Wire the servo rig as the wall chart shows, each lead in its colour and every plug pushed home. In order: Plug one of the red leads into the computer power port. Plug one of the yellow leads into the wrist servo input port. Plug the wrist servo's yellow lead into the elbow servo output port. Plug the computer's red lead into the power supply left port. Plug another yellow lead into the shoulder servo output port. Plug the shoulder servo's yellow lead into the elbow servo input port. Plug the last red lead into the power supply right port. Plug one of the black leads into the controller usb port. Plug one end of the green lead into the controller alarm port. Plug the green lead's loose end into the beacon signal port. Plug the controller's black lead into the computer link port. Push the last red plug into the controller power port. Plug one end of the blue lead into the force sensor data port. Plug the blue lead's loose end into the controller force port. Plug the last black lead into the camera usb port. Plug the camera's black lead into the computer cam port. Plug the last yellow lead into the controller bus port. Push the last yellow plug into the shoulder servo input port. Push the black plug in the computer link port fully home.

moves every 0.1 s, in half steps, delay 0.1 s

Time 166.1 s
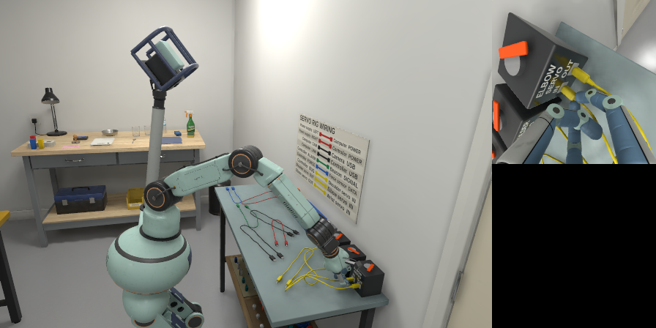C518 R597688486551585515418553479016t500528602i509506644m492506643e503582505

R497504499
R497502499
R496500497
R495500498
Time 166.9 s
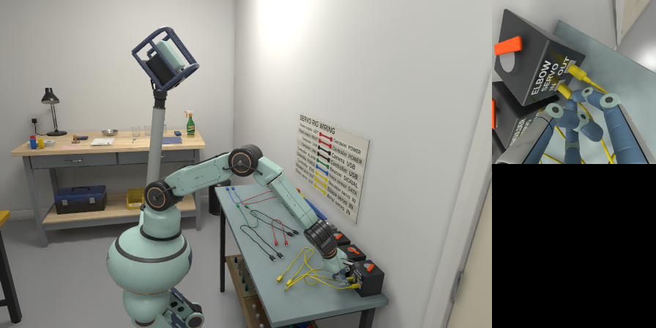C518 R596688486551585515418553479013t500528600i508500642m493500642e502581505

hold
Ri505504501m494504502
Ri508505499m491505500
Ri508505499m492505499
Rt500500501i510506501m490507501
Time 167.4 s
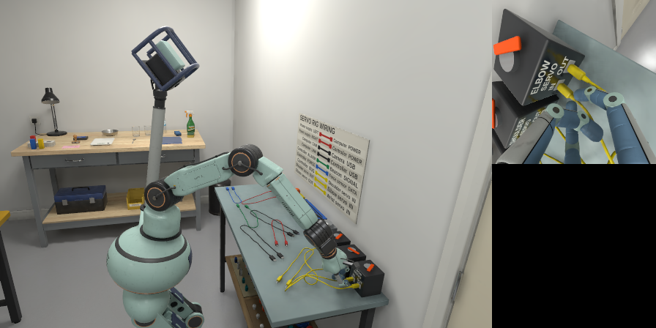C518 R596688486551585515418553479020t500528600i513503642m487503642e502581505

Ri503504504m496505504
Rt500500502i499503504m500503504
R499500498m503501503
Ri498502502
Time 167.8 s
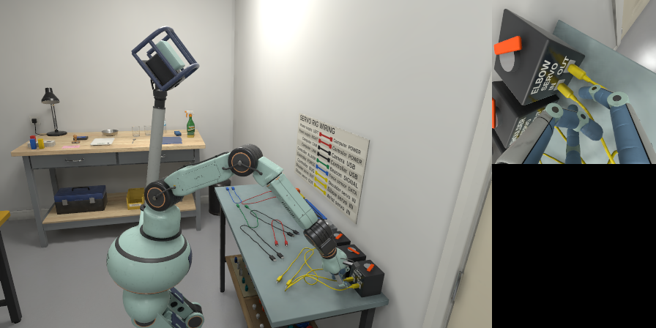C518 R596688486551585515418553479028t500528602i516507645m482508646e502581505

hold
Rm501500500
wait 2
R485476501500504500500m501500500
R469454505502508499500
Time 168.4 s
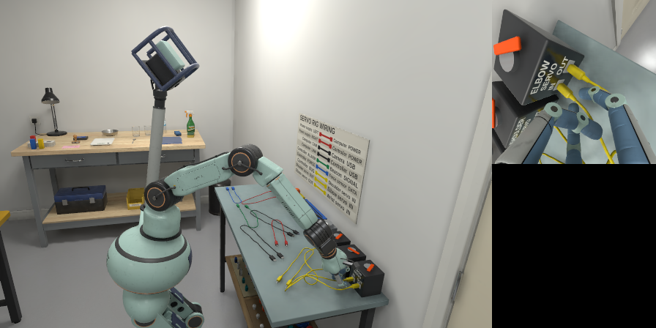C518 R596688486551585515418553479026t500528602i515508646m484508646e502581505

R464456521504518500500
R468472537506530499500
R470482547508534498500
R470484550506534499500
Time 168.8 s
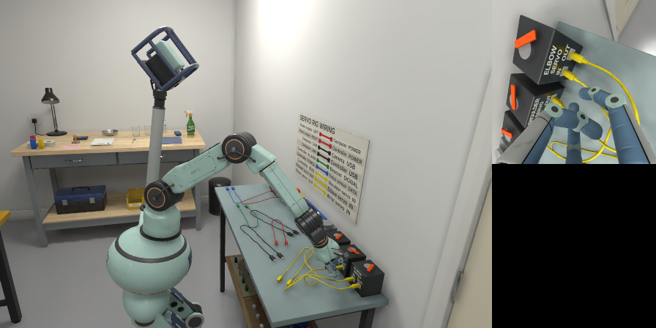C518 R589680490554584510416554493026t500528602i515509647m485508646e496569510

R467486553504536500500
R465490559505536502500
R461494563505536502500
R458496567504534500500
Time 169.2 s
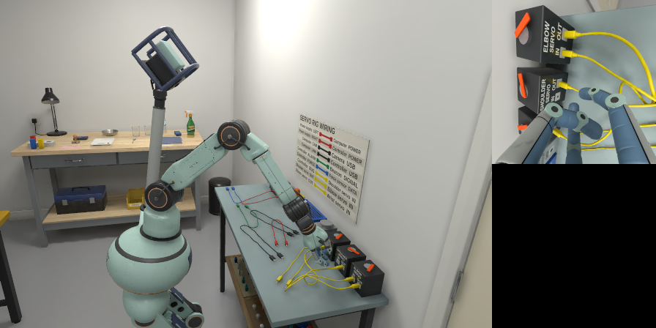C518 R582677502555583498418555518026t500528602i515509647m485508646e490561520

R456498571503534501500
R453500574501536502500
R450502578501536502500
R450504581499536503500
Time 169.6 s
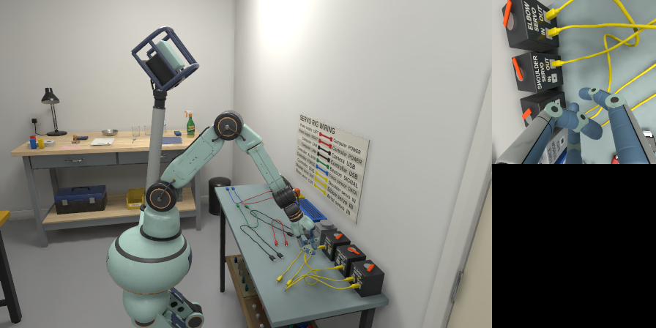C518 R573675517553583485426554541026t500528602i515509647m485508646e485555531

R449504583499536503500
R449504583499534503500
R451504580496534502500
R453506579496536502500
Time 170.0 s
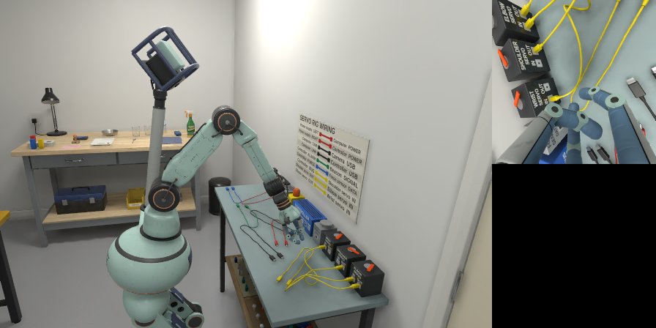C518 R561676534547584471439554559026t500528602i515509647m485508646e481553543

R459512573497536504500
R464518569496536505500
R466522561495536503500
R469526557495534503500
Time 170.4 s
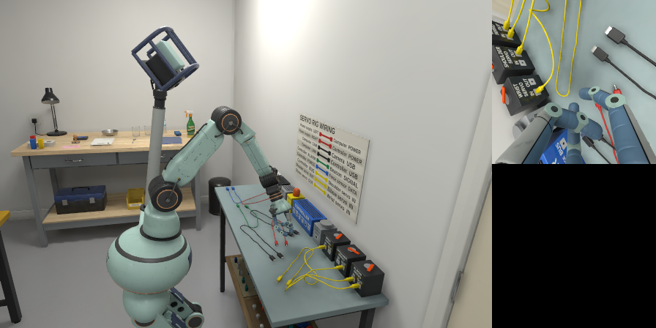C518 R552678550535583457457555571026t500528602i515509647m485508646e482557554

R472526551496534505500
R476528544496534505500
R479528538496530505500
R483526532495526503500
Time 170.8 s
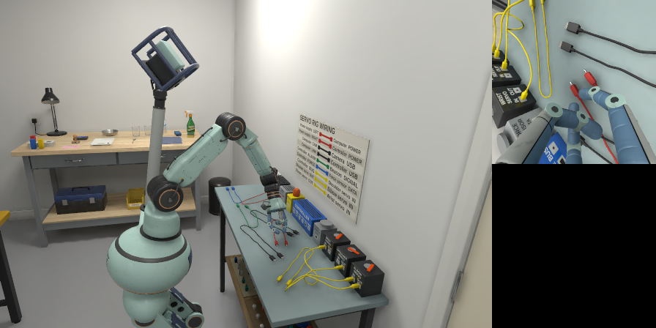C518 R545683561521582446476558578026t500528602i515509647m485508646e486565565

R489520522496520502500
R491516514497516504500
R497508506
R501502502500502500500
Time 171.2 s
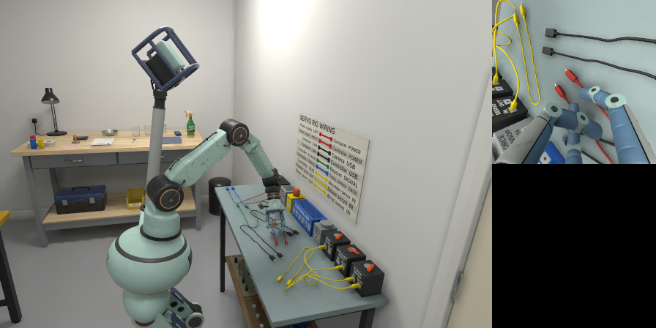C518 R541688567509580441487560579026t500528602i515509647m485508646e489572570

R500500500
hold
R500500496
R496500475500508500500
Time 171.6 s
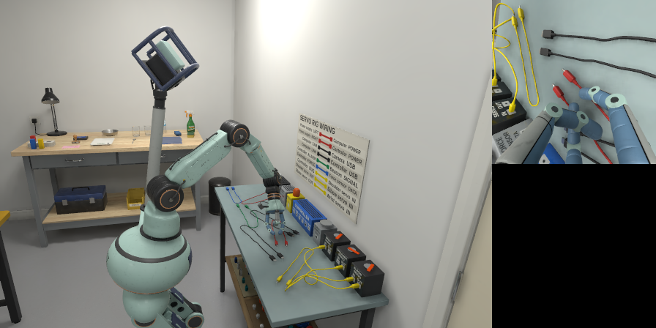C518 R541688567509580441488560579026t500528602i515509647m485508646e489573570

R493502456499514498500
R495512460499514498500
R496522475500510500500
R499524489498504501500
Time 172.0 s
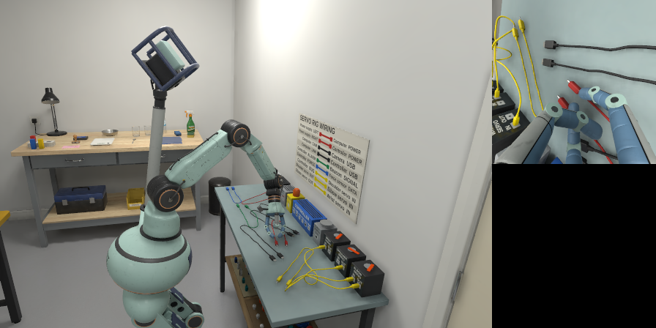C518 R540689560505580440495560580026t500528602i515509647m485508646e491572567

R499518498
R500510500
hold
R500500500
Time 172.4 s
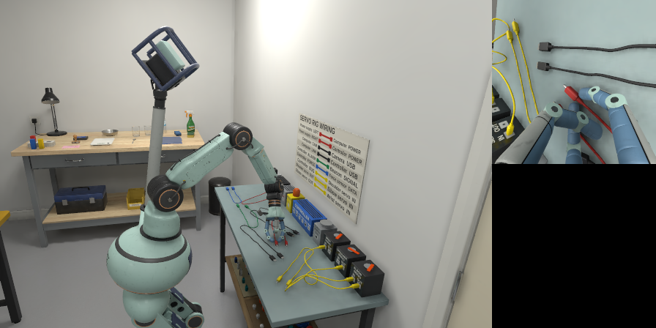C518 R540693558503579439496561579026t500528602i515509647m485508646e493575568

hold
hold
R500502500
R500504500
R500504500
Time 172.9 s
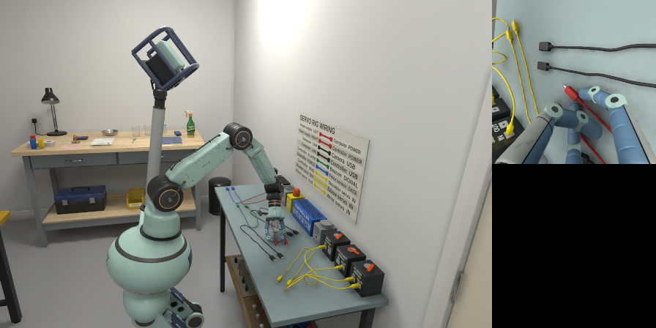C518 R540694558503579439496561579026t500528602i515508646m485508646e493575568

R500506500m500501500
Ri500502501m500502501
Ri500504501m499504501
Ri500506502m499505502
